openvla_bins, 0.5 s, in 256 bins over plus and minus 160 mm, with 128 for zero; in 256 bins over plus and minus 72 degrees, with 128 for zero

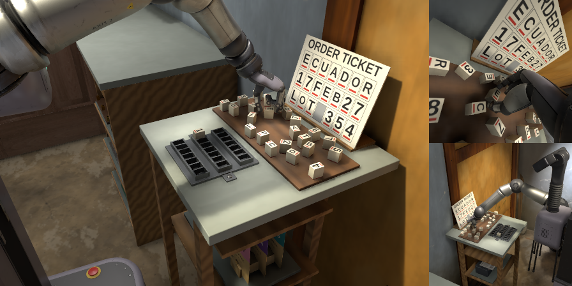R 140 -87 891, 3 83 56, 99 7 -15, 19, tips 12 17 104, 13 62 106, 5 36 62, -8 34 55. Base. Camera 1261, -2 -83 -55

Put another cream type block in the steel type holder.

128 128 128 128 128 128 27 128 136 128 128 123 128 128 128 128 128 128 128 128 128 128
